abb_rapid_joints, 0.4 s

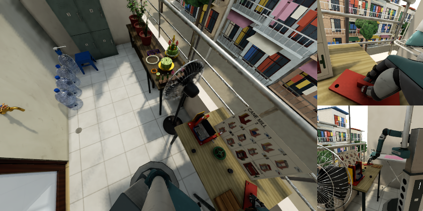R joints -41 70 98 -34 44, 496 418 15, -6 50 -86, 99 12 0, 7, tips 15 36 124, 22 57 125, 4 58 124. Torso joints 753. Base. Head 125 61. Camera -97 227 895, -28 40 -87, 82 57 0
MoveAbsJ [-40.5,69.9,97.9,-34.3,44.1], vmax, fine, tool0;
g_MoveTo 7.0;
Set_thumb [15.3,35.6,123.7];
Set_index [21.7,57.1,125.1];
Set_middle [3.9,58.0,124.2];
Set_torso [753.4];
Set_base [0.0,0.0,0.0];
Set_head [125.0,61.0];

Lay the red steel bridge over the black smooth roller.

MoveAbsJ [-41.5,63.6,102.9,-32.9,44.2], vmax, fine, tool0;
g_MoveTo 0.0;
Set_thumb [18.3,56.2,115.6];
Set_index [20.4,42.9,119.1];
Set_middle [4.9,51.6,122.0];
Set_head [124.9,60.9];
